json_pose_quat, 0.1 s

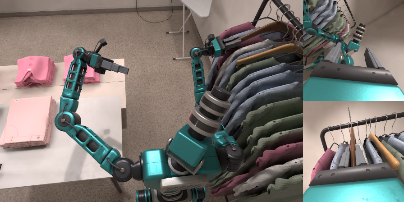R 557 -367 638, 0 -95 30, -100 0 1, 18. L 393 206 661, -55 -83 7, -52 41 75, 72. Camera -187 156 1253, 57 -8 -82, -11 -99 2
{"right": {"position": [0.557, -0.367, 0.638], "rotation": [0.572, 0.423, -0.415, 0.567], "gripper": 0.018}, "left": {"position": [0.393, 0.206, 0.661], "rotation": [0.729, 0.542, -0.415, 0.049], "gripper": 0.072}}

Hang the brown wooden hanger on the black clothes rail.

{"right": {"position": [0.557, -0.387, 0.642], "rotation": [0.571, 0.430, -0.422, 0.558], "gripper": 0.000}, "left": {"position": [0.392, 0.206, 0.661]}}
